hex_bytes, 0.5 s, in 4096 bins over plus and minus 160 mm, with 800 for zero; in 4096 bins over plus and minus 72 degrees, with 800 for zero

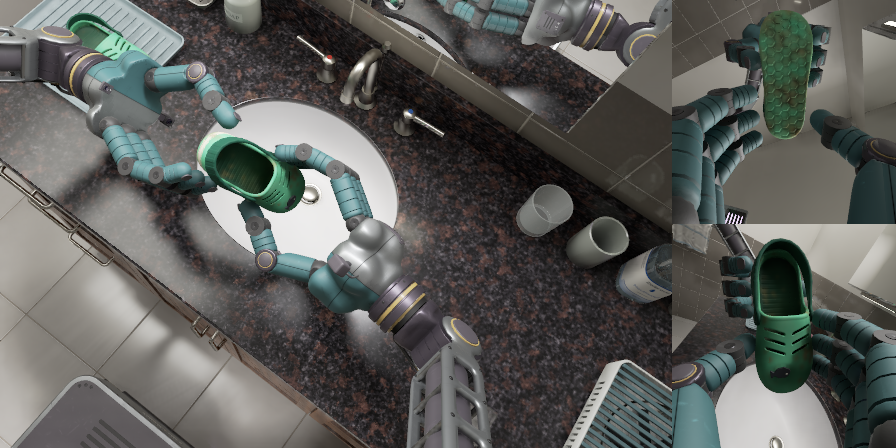R -15 808 359, -70 4 71, 63 -43 65, 74, tips 0 -53 232, 37 49 234, 0 50 235, -37 50 235. L -121 767 402, 78 -23 -58, 47 -38 79, 71, tips 0 52 232, 37 -48 235, 0 -47 235, -37 -45 235. Camera 1911, 9 93 35, 100 -9 0

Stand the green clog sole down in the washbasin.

4667E488884D68C877B4780080080080080080080080080080080080075274241B80080080060F8009078028006E48018006EA7F68006E2802
